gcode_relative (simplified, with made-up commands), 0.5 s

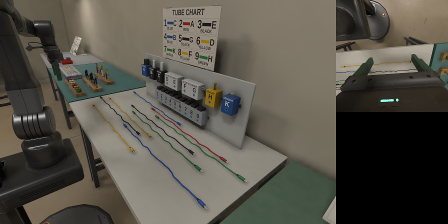R 201 297 1146, 0 0 -100, 0 100 0, 110. Base. Camera 106 -821 1422, 53 72 -45, 81 -59 1

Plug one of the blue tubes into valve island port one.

G91 G1 X0.3 Y0.5 Z-31.3
